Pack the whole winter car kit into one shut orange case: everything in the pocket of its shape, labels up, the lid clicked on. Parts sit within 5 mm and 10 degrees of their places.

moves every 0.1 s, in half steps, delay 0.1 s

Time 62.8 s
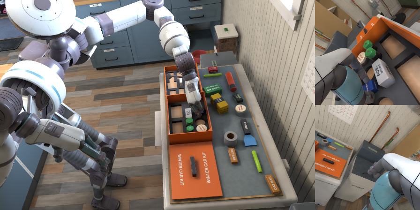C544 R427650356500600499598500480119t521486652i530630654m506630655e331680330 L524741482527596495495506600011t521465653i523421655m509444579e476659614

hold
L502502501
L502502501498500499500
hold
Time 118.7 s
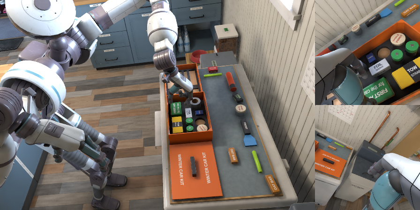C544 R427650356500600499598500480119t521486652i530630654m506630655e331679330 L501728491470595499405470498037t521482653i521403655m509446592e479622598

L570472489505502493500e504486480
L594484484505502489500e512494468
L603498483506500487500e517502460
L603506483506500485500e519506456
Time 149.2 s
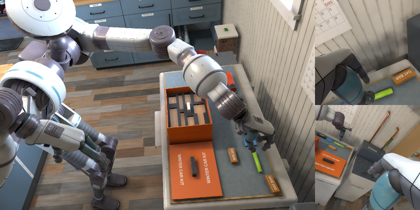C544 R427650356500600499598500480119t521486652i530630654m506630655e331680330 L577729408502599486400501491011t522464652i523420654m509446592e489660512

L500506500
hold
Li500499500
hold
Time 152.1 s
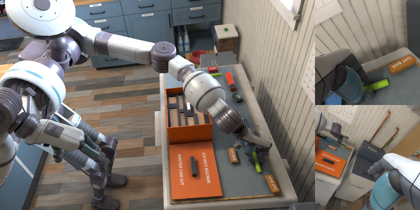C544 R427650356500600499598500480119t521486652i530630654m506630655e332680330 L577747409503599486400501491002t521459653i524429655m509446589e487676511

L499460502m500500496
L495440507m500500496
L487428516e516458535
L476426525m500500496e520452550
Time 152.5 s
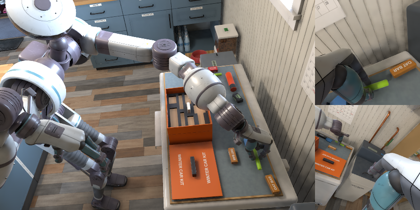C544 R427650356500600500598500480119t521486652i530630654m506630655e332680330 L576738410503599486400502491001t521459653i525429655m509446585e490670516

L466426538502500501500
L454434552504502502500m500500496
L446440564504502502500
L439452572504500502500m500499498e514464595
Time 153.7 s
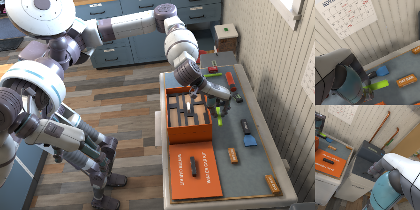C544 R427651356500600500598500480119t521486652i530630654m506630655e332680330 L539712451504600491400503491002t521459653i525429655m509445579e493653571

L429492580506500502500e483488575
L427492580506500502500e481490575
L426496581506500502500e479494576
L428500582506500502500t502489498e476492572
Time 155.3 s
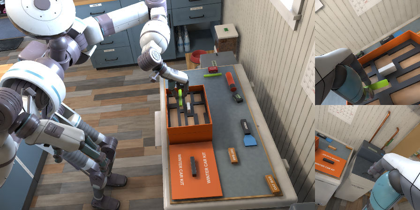C544 R427650356500600499598500480119t521486652i530630654m506630655e331680330 L503721491502600498400502492002t522459654i525429655m509445579e481656605

L503520499500492500500
L503522499
L502514501
L499508497
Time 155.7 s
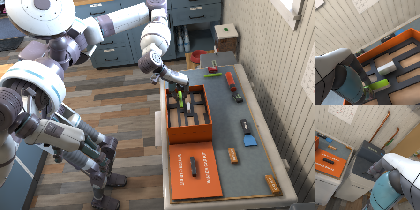C544 R427651356500600499598500480119t521486652i530630654m506630655e331680330 L503724491502600498401502488002t522459654i525429655m509445579e482658604

L500504496
L500502496
hold
L500502500
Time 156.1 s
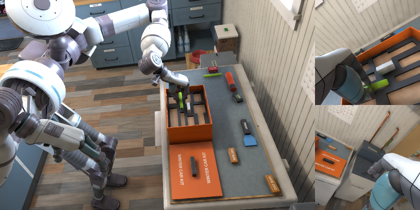C544 R427650356500600499598500480119t521486652i530630654m506630655e331680330 L503725490502600498401502488002t521459654i525429655m509445579e482659603

hold
hold
L500500500
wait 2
Lt501495499i500505499
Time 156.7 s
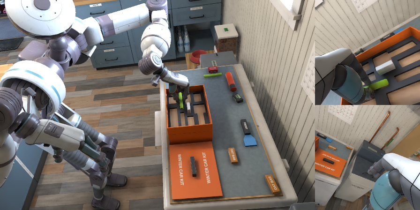C544 R427650356500600499598500480119t521486652i530630654m506630655e331680330 L503725490502600498401502488002t521459654i525429655m509445579e482659603

Lt499500500i500501500
Lt500501500i500499500
hold
Lt500501500i500499500
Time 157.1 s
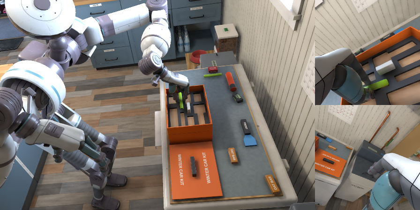C544 R427650356500600499598500480119t521486652i530630654m506630655e331680330 L503725490502600498401502488004t521460654i524427656m509445579e482659603

Li500499500
Lt501505499i500495499m500500501
Li499494499m500501506
Lt500503499m500501505
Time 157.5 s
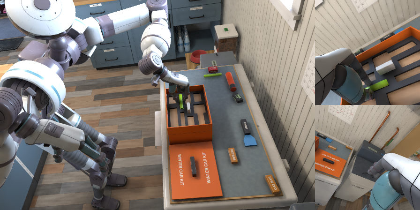C544 R427650356500600499598500480119t521486652i530630654m506630655e331680330 L503725490502600498401502488007t521462654i524425655m509445580e482659603

Lt499500500m500501509
L500496500t500499500e501490498
L500486500t500499500m500500506
L500472500t500499500
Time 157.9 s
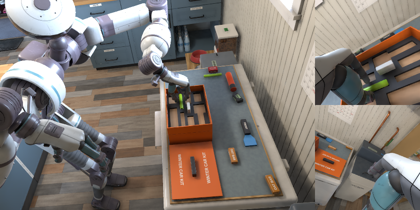C544 R427650356500600499598500480119t521486652i530630654m506630655e332680330 L503725490502600498401502488010t521464653i523421655m509446589e482657603

L500460500m500500503
L500454500
L500454500e498472504
L500464500
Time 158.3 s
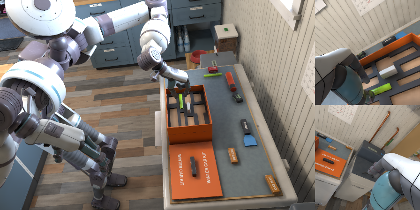C544 R427650356500600499598500480119t521486652i530630654m506630655e332680330 L503716490502600498401502488009t521463653i523421655m509446592e482653604

L500482500
hold
hold
L515502522t500502500i499498500
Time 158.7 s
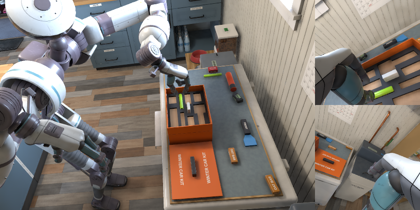C544 R427650356500600499598500480119t521486652i530630654m506630655e332680330 L503713490502600498401502488009t521463653i523421655m509446592e482652604

L529502545t500506500i499494500
L542502566500502500500t500509500i499491500e461498566
L548502577500504500500t500511500i499489500
L553500584500504500500t500511500i499489500
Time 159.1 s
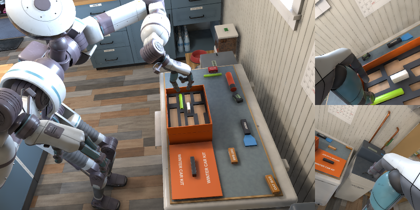C544 R427650356500600500598499480119t521486652i530630654m506630655e331680330 L510713500502600498401502489019t521470653i523414655m509446592e474652616

L554504586500504500500t500511500i499489500
L555502584500504500500t500511500i499490500e443502571
L554502586500504500500e444500565
L554502586500504500500i500496500e444502559
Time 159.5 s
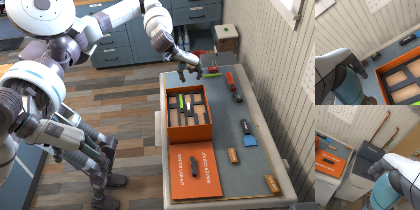C544 R427651356500600500598499480119t521486652i530630654m506630655e332680330 L521714519502600498400501493039t521483653i521401655m509446592e462653632

L556502587e448506552
L556500587501502498500e449502548
L554508586500504500500e455510539
L557504585500504500500e456506538
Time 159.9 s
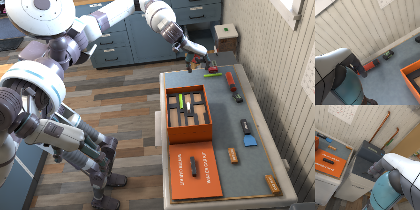C544 R427650356500600499598499480119t521486652i530630654m506630655e331680330 L533714537502600499400501495043t521485653i521398655m509446592e452654642

L556510587500504500500e460506533
L557512585501504498500e464504528
L553522586e471510522
L553522579501502498500e474506519
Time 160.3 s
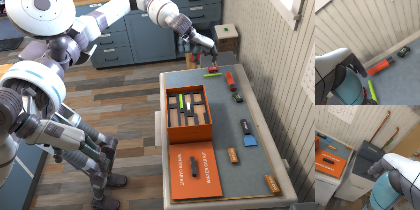C544 R427650356500600500598499480119t521486652i530630654m506630655e331680330 L545717556501600499400501498043t521485653i521398655m509446592e444655647

L548536575500504500500e481510514
L541540561
L531546550501502498500
L517548531
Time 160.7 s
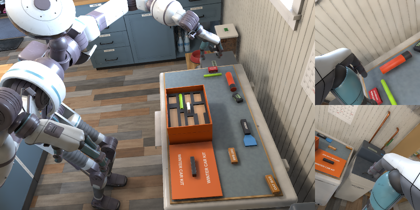C544 R427650356500600499598499480119t521486652i530630654m506630655e331680330 L554724571501600499400501500043t521485653i521398655m509446592e442658649

L509542515
L503524503
L500510500
hold
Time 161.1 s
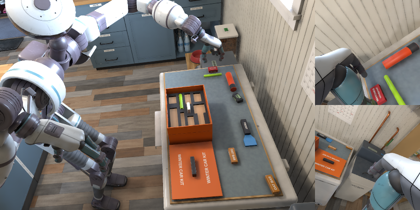C544 R427650356500600499598500480119t521486652i530630654m506630655e331680330 L556731574502600499400502501043t521485653i521398655m509446592e442660649

hold
L502522501500496500500
L501544503498494499500
L499558502
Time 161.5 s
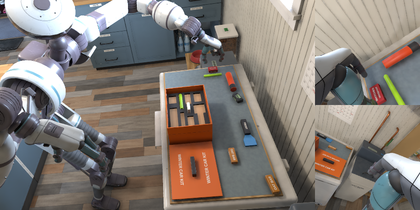C544 R427650356500600499598500480119t521486652i530630654m506630655e331680330 L556736574502600499400502498043t521485653i521398655m509446592e442661649

L501554503501498498500e509508493
L500546500
L501532498
L498518499
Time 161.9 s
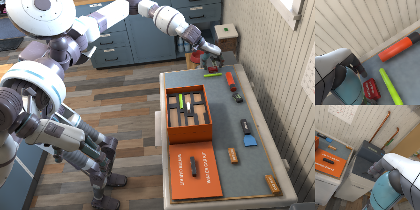C544 R427650356500600499598500480119t521486652i530630654m506630655e332680330 L556745574502600499400502497043t521485653i521398655m509446592e444663648

hold
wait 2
Lt500496500i500503500
Lt500494500i500505500
Li500505500
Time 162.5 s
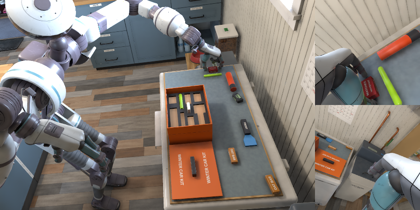C544 R427650356500600499598500480119t521486652i530630654m506630655e332680330 L556746574502600499400502497041t521484653i521400655m509446592e444663648

Lt500496500i500505500
Lt500496500i500505500
Li500505500
Lt500496500i500505500
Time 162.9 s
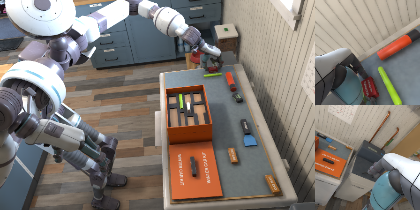C544 R427650356500600499598500480119t521486652i530630654m506630655e332680330 L556746574502600499400502497032t521478653i521406655m509446592e444663648

Lt501500500i500501500
Lt501496499i501504499m500500499
Lt501492499i501508499m500500496
L500492500t500491499i501509499
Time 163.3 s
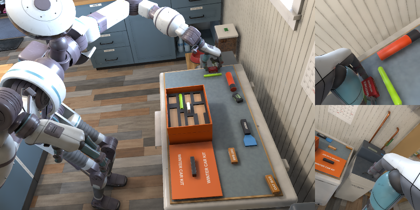C544 R427650356500600499598500480119t521486652i530630654m506630655e332680330 L556746574502600499400502497030t522477653i522408654m509446591e444663648

L500478500t500490499i501509499m500500496
L497458497500502500500i501510499m500500496
L493442491499504502500t500490499m500500496
L483430480498512504500m500500496
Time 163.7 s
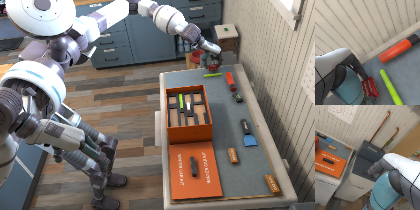C544 R427650356500600499598500480119t521486652i530630654m506630655e332680330 L555738573502600499400502499029t521477653i522409655m509446586e442661649

L472426464498520504500
L462432451498528504500m500500496e491474507
L455440442498534506500
L451450438499536506500
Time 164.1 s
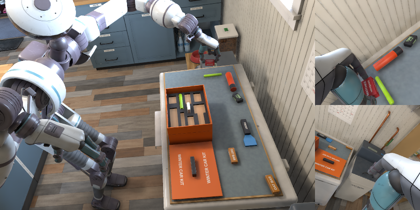C544 R427650356500600499598500480119t521486652i530630654m506630655e332680330 L548724564500600498402500518029t521477653i522409655m509446581e440657650

L448460434499538508500t501490498m500499498
L450468435499538508500
L450474435499538508500
L448476434499538508500
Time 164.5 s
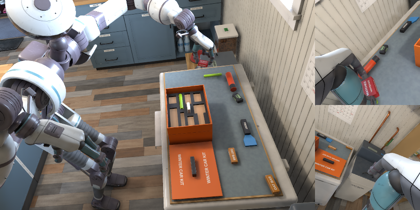C544 R427650356500600499598500480119t521486652i530630654m506630655e332680330 L537716550495600499410496544029t521476653i522408655m509445580e441655650

L448478434499538508500e519490486
L450482435499538506500e522488483
L450484433499538506500e526488481
L448486432501536509500
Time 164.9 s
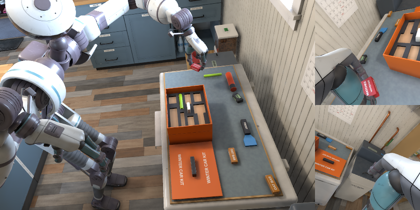C544 R427650356500600499598500480119t521486652i530630654m506630655e332680330 L526712536491600501426492566029t521476653i522408655m509445580e446653646

L448486432501536509500
L448490434501538507500
L450488435502538505500
L450490433501536507500e543492462
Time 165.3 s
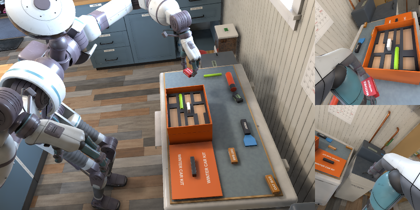C544 R427650356500600499598500480119t521486652i530630654m506630655e331680330 L515709522488599506447488584029t521476653i522408655m509445580e453652641

L448492432501536507500e544490458
L448494432502538505500e546492454
L448498434504538506500e547494451
L449504437504536506500e545494450
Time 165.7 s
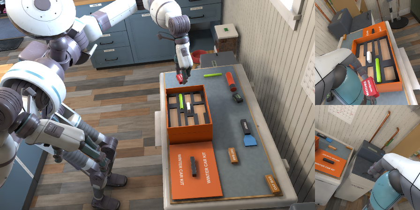C544 R427650356500600499598500480119t521486652i530630654m506630655e332680330 L504708508486598512472484595029t521476653i522408655m509445580e463651631

L451510436502534505500
L456522444503532503500
L463536454503526503500
L477542468501516503500
